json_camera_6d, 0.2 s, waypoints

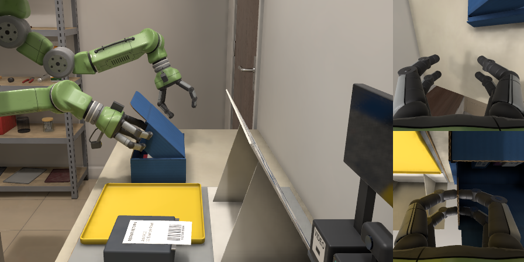R -126 27 1072, 87 46 20, -8 -26 96, 0, tips 19 -8 130, 18 7 130, -18 7 131, -18 -8 131. L -51 -76 1379, 42 90 13, -90 41 12, 71, tips 18 43 146, 18 -44 146, -18 -44 146, -18 44 146. Base. Camera 456, 1 -96 -29
{"right": {"position": [-0.126, 0.027, 1.072], "rotation": [-0.490, 0.850, 0.194, -0.077, -0.264, 0.961], "gripper": 0.000, "thumb": [0.019, -0.008, 0.130], "index": [0.018, 0.007, 0.130], "middle": [-0.018, 0.007, 0.131], "ring": [-0.018, -0.008, 0.131]}, "left": {"position": [-0.051, -0.076, 1.379], "rotation": [-0.053, 0.170, -0.984, -0.905, 0.408, 0.119], "gripper": 0.071, "thumb": [0.018, 0.043, 0.146], "index": [0.018, -0.044, 0.146], "middle": [-0.018, -0.044, 0.146], "ring": [-0.018, 0.044, 0.146]}, "base": [0.000, 0.000, 0.000]}

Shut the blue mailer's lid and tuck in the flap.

{"right": {"position": [-0.125, 0.029, 1.072], "rotation": [-0.490, 0.851, 0.192, -0.079, -0.262, 0.962], "gripper": 0.000, "thumb": [0.019, -0.002, 0.126], "index": [0.018, -0.004, 0.124], "middle": [-0.018, -0.007, 0.121], "ring": [-0.018, 0.006, 0.123]}, "left": {"position": [-0.023, -0.062, 1.353], "rotation": [0.320, -0.059, -0.946, -0.842, 0.441, -0.312], "gripper": 0.072, "thumb": [0.018, 0.043, 0.146], "index": [0.018, -0.044, 0.147], "middle": [-0.018, -0.044, 0.146], "ring": [-0.018, 0.044, 0.146]}, "base": [0.000, 0.000, 0.000]}
